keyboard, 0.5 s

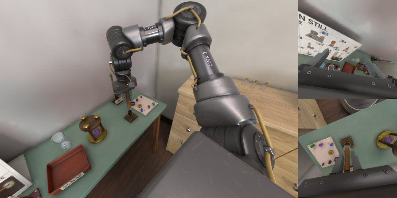R -115 345 415, 0 100 0, -70 0 -72, 23. L -551 164 8, -22 78 59, 51 -43 75, 110. Base. Head -42 39. Camera 492, 0 63 77, 100 0 0

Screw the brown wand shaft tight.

R> q54
